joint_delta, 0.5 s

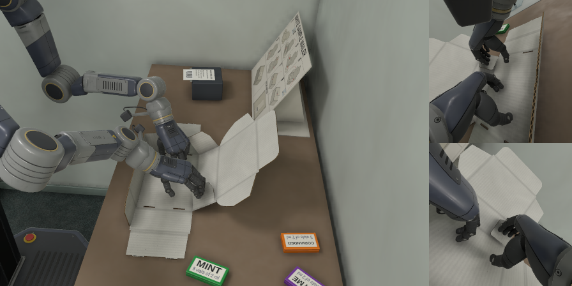R joints 26 68 -119 79 9 -48 99, 577 -75 34, 23 2 -97, 97 10 23, 58, tips 15 10 124, 22 83 126, 4 83 125, -12 84 122, -27 86 110. L joints -5 22 -9 74 26 -65 -40, 523 37 17, 1 0 -100, -65 76 -1, 61, tips 17 -6 124, 24 -82 125, 6 -82 124, -10 -41 62, -21 -40 56. Torso joints 640. Base. Camera 667 -943 895, -2 78 -62, 100 5 4

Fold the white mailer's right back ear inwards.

R507553494521597515460501t500500500i499501500m500500500r500500500l500500500 L501493500481499517489485t498495500i499500500m500500500r500500500l501500500 B500500500
